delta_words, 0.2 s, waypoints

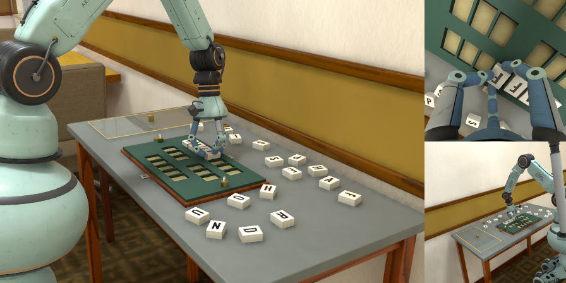R 1 463 1205, 5 97 -24, -51 23 83, 26, tips 0 -11 139, 26 6 145, -25 6 145. Base. Camera 498, 0 34 94, 100 0 0

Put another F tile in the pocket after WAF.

R left 1 down 3 away 1 tipnear 2 tipright 5 open 4t500497500i502502500m497501500 B500500500
